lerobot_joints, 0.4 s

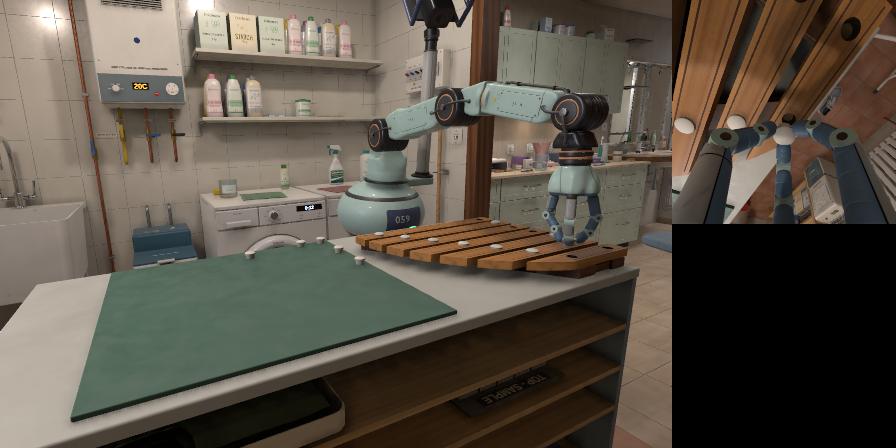R joints 3 70 28 0 76 -3, 714 -38 81, 3 -1 -100, 100 -1 3, 21, tips 0 -18 146, 17 9 146, -15 8 146. Torso joints 317. Base. Camera 1191 -817 294, -88 43 -21, 45 89 -3
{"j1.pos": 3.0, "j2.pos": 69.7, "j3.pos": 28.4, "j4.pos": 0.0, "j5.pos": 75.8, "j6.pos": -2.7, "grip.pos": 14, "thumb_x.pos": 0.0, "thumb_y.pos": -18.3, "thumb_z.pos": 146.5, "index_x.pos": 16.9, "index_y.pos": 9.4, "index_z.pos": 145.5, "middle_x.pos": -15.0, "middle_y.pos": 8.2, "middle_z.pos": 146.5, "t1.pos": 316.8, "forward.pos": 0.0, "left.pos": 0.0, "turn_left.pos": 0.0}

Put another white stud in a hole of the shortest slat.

{"j1.pos": 3.1, "j2.pos": 69.7, "j3.pos": 28.4, "j4.pos": 0.0, "j5.pos": 75.8, "j6.pos": -2.8, "grip.pos": 4, "thumb_x.pos": 0.0, "thumb_y.pos": -7.7, "thumb_z.pos": 142.1, "index_x.pos": 5.0, "index_y.pos": 2.0, "index_z.pos": 139.0, "middle_x.pos": -1.0, "middle_y.pos": 1.4, "middle_z.pos": 139.5, "t1.pos": 316.8, "forward.pos": 0.0, "left.pos": 2.9, "turn_left.pos": 0.0}
